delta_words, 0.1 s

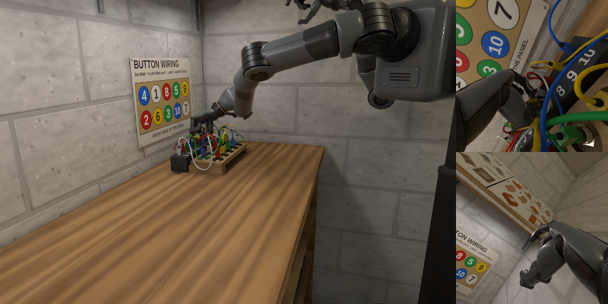R 253 -176 1302, -75 57 33, -53 -82 22, 43, tips 17 6 119, 27 87 120, 6 44 75, -13 40 67. L -129 294 1244, -29 88 -37, 90 12 -41, 0, tips 15 -35 107, 25 -56 110, 6 -45 63, -14 -43 56. Base. Camera 1226, -1 27 96, 100 2 0

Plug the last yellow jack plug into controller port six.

R left 1 open 1t500500500i500500499m500500500r500500500 L left 4 up 2 near 2 ccw 1t503493497i500508496m500500500r500500500 B500500500
